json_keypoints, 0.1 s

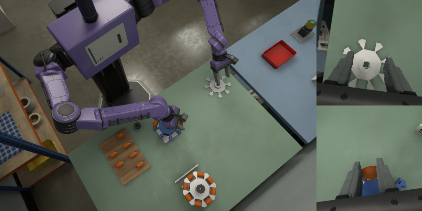R 581 50 136, 41 34 -84, 64 -77 0, 29. L 527 393 105, 50 -7 -87, -14 -99 0, 57. Base. Camera 755 -202 1133, -30 21 -93, 64 76 -3
{"right": {"points": [531.8, 8.8, 237.2, 565.4, 68.7, 135.8, 596.8, 31.4, 135.9]}, "left": {"points": [467.0, 402.1, 208.4, 521.1, 355.1, 104.7, 532.0, 431.4, 104.5]}, "base": [0.0, 0.0, 0.000]}

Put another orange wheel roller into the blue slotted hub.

{"right": {"points": [531.8, 8.6, 221.9, 569.0, 64.6, 120.7, 593.4, 35.6, 120.7]}, "left": {"points": [466.8, 401.6, 208.7, 521.0, 354.7, 105.0, 531.9, 430.9, 104.7]}}
